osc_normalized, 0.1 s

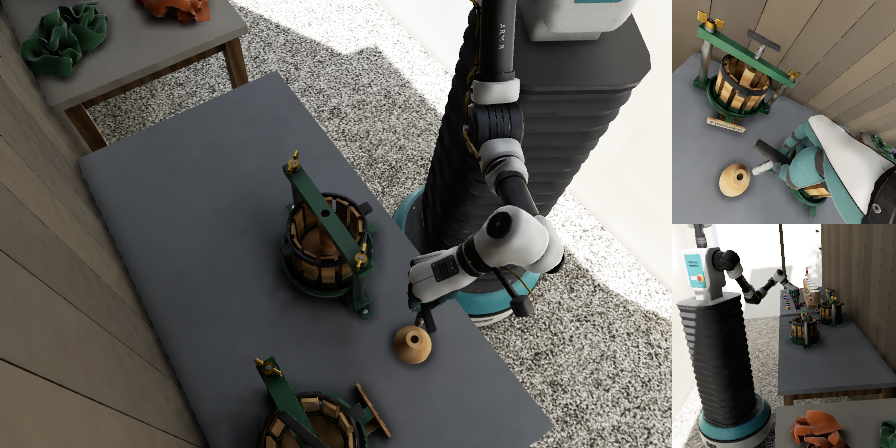R 532 -318 233, 2 -5 -100, 20 -98 5, 3, tips 15 35 124, 16 60 125, 7 45 63, -10 43 56, -22 41 51. Base. Camera 846 -474 1104, -48 0 -87, 2 100 -1

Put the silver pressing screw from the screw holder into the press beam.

[-0.035, -0.019, 0.115, 0.021, 0.001, 0.108, 0.99, 0.000, 0.000, 0.000, 0.000, 0.000, 0.000, 0.000, 0.000, 0.000, 0.000, 0.000, 0.000, 0.000, 0.000, 0.000, 0.000, 0.000, 0.000]
